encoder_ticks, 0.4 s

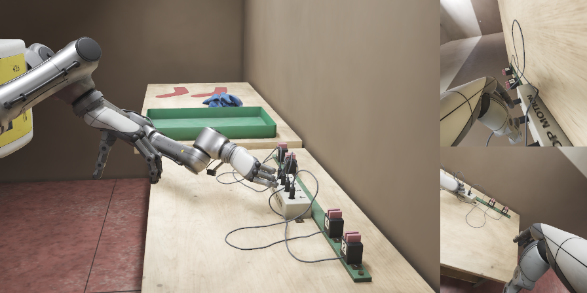R joints 54 72 -32 129 -116 91 -118, 510 -235 249, 0 0 -100, 100 0 0, 104, tips 9 -10 133, 25 112 135, 7 113 135, -11 113 131. L joints 35 38 -45 88 4 -26 -22, 809 202 80, 87 25 -43, -29 96 -3, 12, tips 16 -31 122, 18 -70 124, 7 -47 78, -11 -43 71. Torso joints 690. Base. Camera 832 -1175 599, -13 95 -29, 99 13 0
2665,2863,1683,3514,733,3088,702,104,9,-10,133,25,112,135,7,113,135,-11,113,131,2450,2476,1530,3050,2094,1755,1794,12,16,-31,122,18,-70,124,7,-47,78,-11,-43,71,690,0,0,2048

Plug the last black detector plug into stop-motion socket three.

2665,2862,1682,3513,733,3088,702,104,9,-10,133,25,112,135,7,113,135,-11,113,131,2403,2519,1538,3248,2065,1618,1826,23,15,-23,122,17,-78,124,7,-47,80,-11,-43,72,690,0,0,2048
